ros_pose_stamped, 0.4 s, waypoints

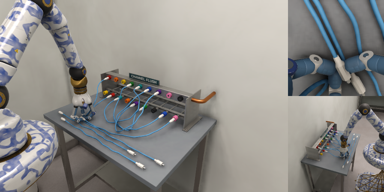R 428 121 1, -1 0 -100, -57 82 0, 7, tips 0 -9 132, 18 11 130, -5 1 133. Base. Camera -45 -648 511, 71 58 -41, 63 -78 0
pose: {position: {x: 0.4284, y: 0.1215, z: 0.0013}, orientation: {x: 0.300, y: -0.954, z: 0.000, w: 0.005}}
gripper: {position: 0.0075}
thumb: {thumb_x: 0.0000, thumb_y: -0.0090, thumb_z: 0.1320}
index: {index_x: 0.0178, index_y: 0.0107, index_z: 0.1301}
middle: {middle_x: -0.0053, middle_y: 0.0015, middle_z: 0.1331}
base: {forward: 0.0000, left: 0.0000, turn_left: 0.000}

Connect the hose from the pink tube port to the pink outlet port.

pose: {position: {x: 0.4437, y: 0.0980, z: 0.0642}, orientation: {x: 0.239, y: -0.971, z: 0.011, w: -0.009}}
gripper: {position: 0.0000}
thumb: {thumb_x: 0.0000, thumb_y: -0.0058, thumb_z: 0.1299}
index: {index_x: 0.0141, index_y: 0.0077, index_z: 0.1292}
middle: {middle_x: 0.0021, middle_y: -0.0012, middle_z: 0.1280}
base: {forward: 0.0002, left: 0.0000, turn_left: 0.000}
